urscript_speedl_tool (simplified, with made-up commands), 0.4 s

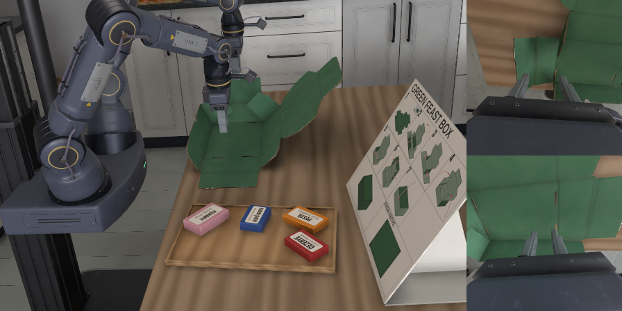R -76 608 1413, 1 99 12, -7 12 -99, 28. L -35 547 1669, 0 100 0, -8 0 -100, 61. Base. Camera 699, -4 45 89, 100 8 0

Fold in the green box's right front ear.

right: speedl(in_tool([-0.151, 0.174, -0.043, 0.68, 0.01, 0.02]), a=5)
right: rq_move(237)
left: speedl(in_tool([-0.007, 0.167, 0.059, 0.00, 0.00, 0.00]), a=5)
left: rq_move(33)
set_base([0.000, 0.000, 0.000])
